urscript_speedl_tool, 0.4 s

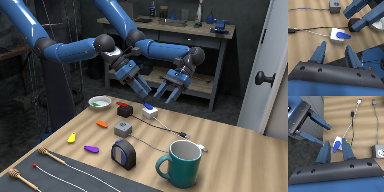R 22 367 772, 69 69 -21, -29 0 -96, 32. L 93 408 796, -57 65 -50, -66 0 75, 54. Camera 462, 2 45 89, 100 -5 0

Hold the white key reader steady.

speedl(in_tool([0.000, 0.000, 0.000, 0.00, 0.00, 0.00]), a=5) # right
rq_move(167) # right
speedl(in_tool([-0.007, 0.001, 0.091, -0.01, 0.00, 0.00]), a=5) # left
rq_move(108) # left
